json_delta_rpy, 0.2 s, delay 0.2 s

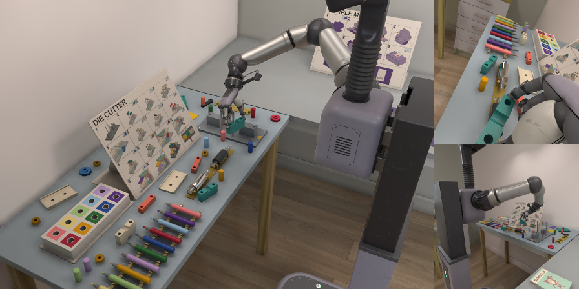R 446 -123 139, -43 15 -89, 33 94 -1, 45, tips 13 0 105, 12 78 105, 5 38 53, -9 36 47. Base. Camera -109 1080 1007, 37 -72 -59, -89 -46 0

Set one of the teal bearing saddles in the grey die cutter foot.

{"arm": {"position": {"x": 12.3, "y": -30.0, "z": 12.1}, "rotation": {"roll": 0.0, "pitch": 0.0, "yaw": -13.6}, "grip": 0.37}}
